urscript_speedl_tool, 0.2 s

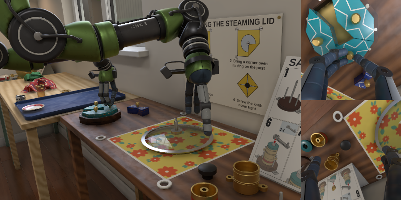R 100 221 626, 0 100 0, -7 0 100, 126, tips 0 -75 146, 12 74 147, -12 74 147. L -192 301 1130, -1 100 -3, 40 3 92, 11, tips 0 14 145, 12 -15 146, -12 -13 147. Base. Camera 368, -2 26 96, 100 7 0

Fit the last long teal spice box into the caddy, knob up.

speedl(in_tool([0.000, 0.000, 0.000, 0.00, 0.00, 0.00]), a=5) # right
rq_move(0) # right
set_thumb([0.000, 0.000, 0.000]) # right
set_index([0.000, 0.000, 0.000]) # right
set_middle([0.000, 0.000, 0.000]) # right
speedl(in_tool([-0.051, 0.031, -0.088, -0.06, 0.00, 0.17]), a=5) # left
rq_move(191) # left
set_thumb([0.000, 0.052, 0.003]) # left
set_index([0.000, -0.049, 0.002]) # left
set_middle([0.000, -0.054, 0.002]) # left
set_base([0.000, 0.000, 0.00])
